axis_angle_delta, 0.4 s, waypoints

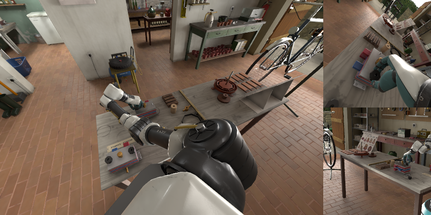R 520 -354 123, 0 0 -100, -48 -87 0, 27, tips 13 25 124, 24 68 126, 6 66 125, -10 43 56, -22 42 51. Base. Head -50 49. Camera 42 -63 729, 42 -51 -75, -77 -64 0

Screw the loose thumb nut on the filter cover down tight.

position: 0.3 -0.1 0.0; rotation: -0.02 0.01 -1.00 12.9; gripper: 4.2; thumb: 0.2 -0.7 0.0; index: 0.0 0.7 0.0; middle: 0.1 0.8 0.0; ring: 0.0 0.0 0.3; little: 0.0 -0.1 0.1
base: -0.1 0.0 0.0
head: 0.1 0.0
